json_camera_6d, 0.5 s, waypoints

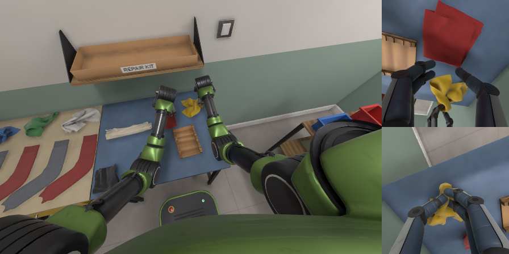R 66 -168 940, 0 52 85, -3 85 -52, 0, tips 0 -3 146, 12 6 147, -12 4 147. L -125 -102 852, 7 44 89, -45 -79 43, 38, tips 0 28 146, 12 -27 147, -12 -27 147. Base. Camera 1550, 0 -52 -85
{"right": {"position": [0.066, -0.168, 0.940], "rotation": [0.999, 0.028, -0.017, -0.033, 0.852, -0.522], "gripper": 0.000, "thumb": [0.000, -0.003, 0.146], "index": [0.012, 0.006, 0.147], "middle": [-0.012, 0.004, 0.147]}, "left": {"position": [-0.125, -0.102, 0.852], "rotation": [-0.891, 0.431, -0.145, -0.449, -0.786, 0.426], "gripper": 0.038, "thumb": [0.000, 0.028, 0.146], "index": [0.012, -0.027, 0.147], "middle": [-0.012, -0.027, 0.147]}, "base": [0.000, 0.000, 0.000]}

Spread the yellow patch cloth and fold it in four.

{"right": {"position": [0.068, -0.168, 0.939], "rotation": [0.997, 0.045, 0.057, -0.008, 0.845, -0.535], "gripper": 0.000, "thumb": [0.000, 0.025, 0.127], "index": [0.012, -0.017, 0.134], "middle": [-0.012, -0.021, 0.133]}, "left": {"position": [-0.095, -0.109, 0.869], "rotation": [-0.900, 0.401, -0.170, -0.433, -0.787, 0.440], "gripper": 0.038, "thumb": [0.000, 0.028, 0.146], "index": [0.012, -0.027, 0.147], "middle": [-0.012, -0.028, 0.147]}, "base": [0.000, 0.000, 0.000]}
